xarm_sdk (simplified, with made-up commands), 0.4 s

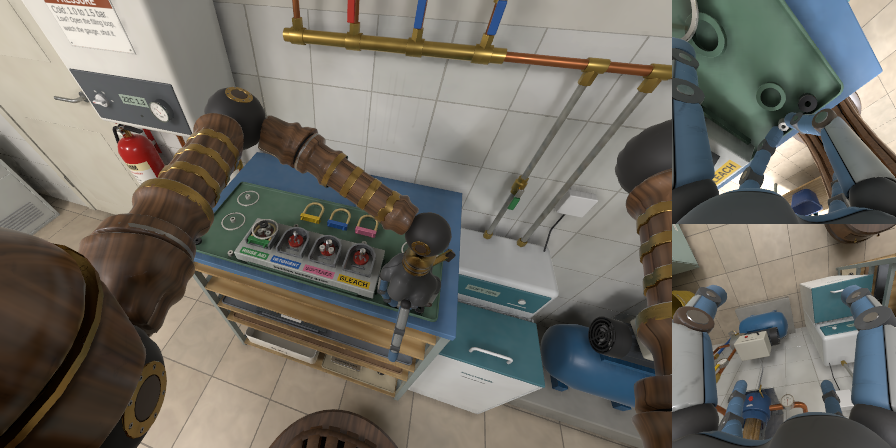R 516 -706 259, 0 0 -100, 84 54 0, 195, tips 0 -110 179, 109 0 179, 0 109 179, -109 0 179. L 477 -32 24, 0 1 -100, 3 -100 -1, 11, tips 0 15 178, 139 0 164, 0 -16 178, -139 0 164. Base. Camera 112 23 709, 63 21 -75, 32 -95 0
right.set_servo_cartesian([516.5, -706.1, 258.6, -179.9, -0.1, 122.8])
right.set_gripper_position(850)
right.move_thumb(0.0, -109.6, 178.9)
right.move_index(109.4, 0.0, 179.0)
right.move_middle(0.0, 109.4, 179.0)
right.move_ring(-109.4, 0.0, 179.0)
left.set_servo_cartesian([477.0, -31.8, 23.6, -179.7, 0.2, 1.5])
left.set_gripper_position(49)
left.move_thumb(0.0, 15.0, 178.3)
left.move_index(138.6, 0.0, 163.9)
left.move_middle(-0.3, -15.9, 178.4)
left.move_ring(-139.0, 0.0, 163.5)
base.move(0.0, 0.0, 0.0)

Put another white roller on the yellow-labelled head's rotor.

right.set_servo_cartesian([516.5, -706.1, 258.6, -179.9, 0.0, 122.8])
left.set_servo_cartesian([480.5, -26.3, 68.5, -179.7, 0.3, -4.1])
left.set_gripper_position(0)
left.move_thumb(0.0, 11.8, 176.8)
left.move_index(135.9, 0.0, 165.6)
left.move_middle(-0.2, -12.0, 175.7)
left.move_ring(-129.3, 0.0, 170.1)
base.move(-0.1, 0.2, 0.0)
